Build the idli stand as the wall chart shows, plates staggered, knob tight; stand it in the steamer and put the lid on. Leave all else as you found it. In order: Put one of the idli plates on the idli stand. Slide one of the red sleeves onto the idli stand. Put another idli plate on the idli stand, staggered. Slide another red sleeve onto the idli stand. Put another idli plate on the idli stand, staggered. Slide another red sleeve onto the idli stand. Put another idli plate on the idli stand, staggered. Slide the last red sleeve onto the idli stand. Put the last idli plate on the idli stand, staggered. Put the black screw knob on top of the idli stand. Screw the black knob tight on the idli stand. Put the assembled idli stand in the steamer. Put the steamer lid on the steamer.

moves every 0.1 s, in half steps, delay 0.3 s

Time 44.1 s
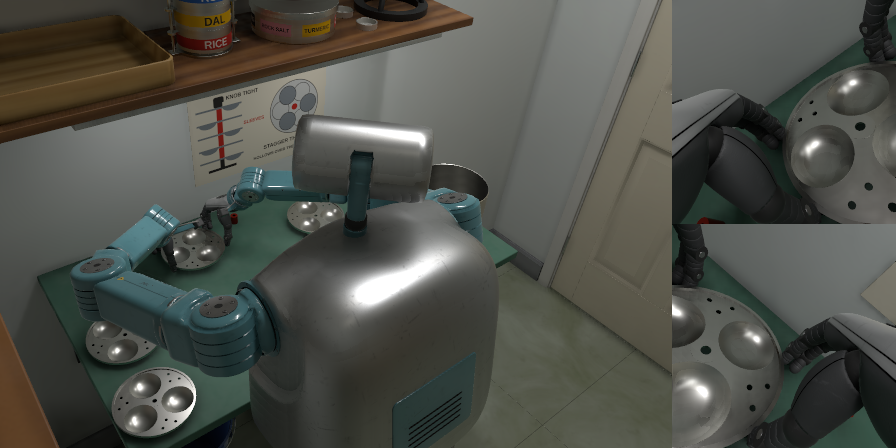C538 R438756562489599489429500570070t513504624i520590625m504589625e531697535 L410756536512599509564500423071t513497624i520410625m504411625e412690442

R498492497t504501501i501499500 L505494504
R498486497t503502500m500499500 L506486503t505498500i502502500
R506474494t502509500i501495500m500497500 L512474500502502499500i501502501
R517462490500502500500t502518500i500490500m500494500 L525462499t505498501e491476496
R542450485500504500500t503523499i500486500m500493500 L549450497500504500500t505497501i501502501
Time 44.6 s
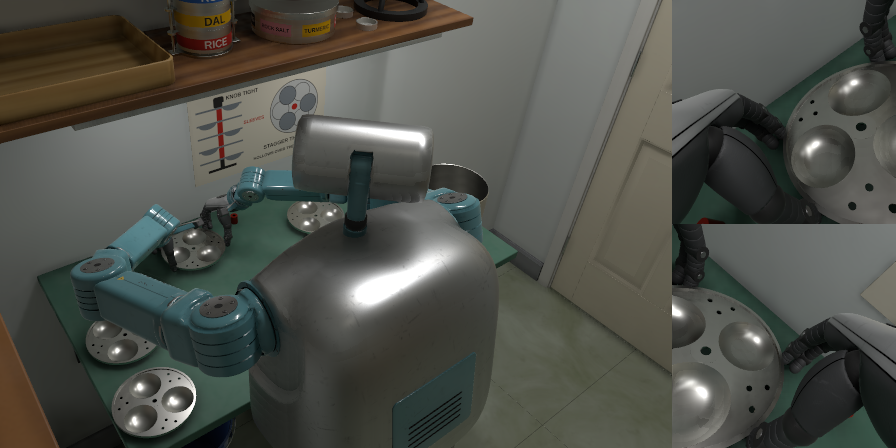C538 R438755562489599489429500570071t513503625i520589625m504589625e532696536 L410755537512599509564499423071t513497624i521410625m504411625e412690442

R565442481498504501500t503514499i500491500m500497500e577476541 L570442494500506500500
R579438477499504503500t504504500i501496500m500501500 L585438491502508499500
R584436474498506501500t504497500i501501500m500503500 L589434490502508499500t502494500i500502500m500502500
R586436473497506499500t504495500i501502500m500503500 L592434491499508498500t501488500i500506500m500504500
